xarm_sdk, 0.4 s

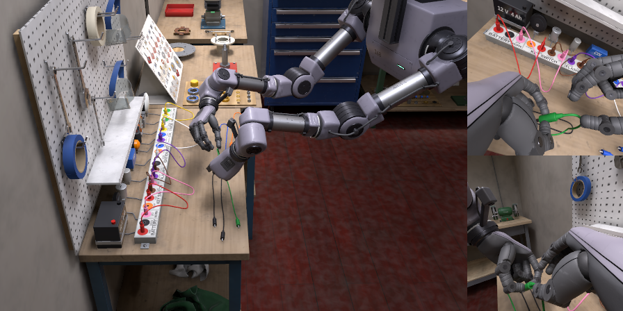R 686 -34 169, -12 72 -69, 88 40 25, 22, tips 15 28 124, 22 65 125, 5 66 125, -11 40 66, -27 38 59. L 675 4 118, -29 -73 -62, -86 -9 50, 1, tips 14 -34 108, 22 -55 109, 5 -45 63, -12 -42 56, -28 -40 51. Base. Camera 1112 1181 1000, -31 -77 -56, -93 37 0
right.set_servo_cartesian([686.3, -33.8, 168.7, 159.7, -42.8, 128.2])
right.set_gripper_position(197)
right.move_thumb(14.9, 28.2, 124.2)
right.move_index(22.1, 65.2, 125.2)
right.move_middle(5.0, 65.6, 125.0)
right.move_ring(-11.3, 40.0, 65.7)
right.move_little(-27.0, 37.5, 59.3)
left.set_servo_cartesian([674.6, 3.7, 118.0, 141.1, -36.7, -58.4])
left.set_gripper_position(5)
left.move_thumb(14.5, -34.4, 107.8)
left.move_index(21.6, -55.4, 109.2)
left.move_middle(5.0, -44.5, 62.9)
left.move_ring(-11.7, -41.8, 56.1)
left.move_little(-27.6, -39.5, 50.9)
base.move(0.0, 0.0, 0.0)

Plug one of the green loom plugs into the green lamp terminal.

right.set_servo_cartesian([677.6, -14.2, 146.9, 153.6, -43.6, 129.0])
right.set_gripper_position(199)
right.move_thumb(14.9, 28.3, 124.2)
right.move_index(22.3, 65.1, 125.2)
right.move_middle(5.0, 66.4, 125.1)
right.move_ring(-11.5, 39.9, 65.7)
right.move_little(-26.5, 37.3, 58.8)
left.set_servo_cartesian([674.6, 3.6, 118.1, 141.2, -36.8, -58.4])
left.set_gripper_position(0)
left.move_thumb(16.1, -39.7, 105.8)
left.move_index(21.2, -50.3, 106.5)
left.move_middle(5.0, -44.0, 63.6)
left.move_ring(-11.5, -41.5, 56.3)
left.move_little(-27.3, -39.2, 51.7)
base.move(0.1, 0.1, 0.0)
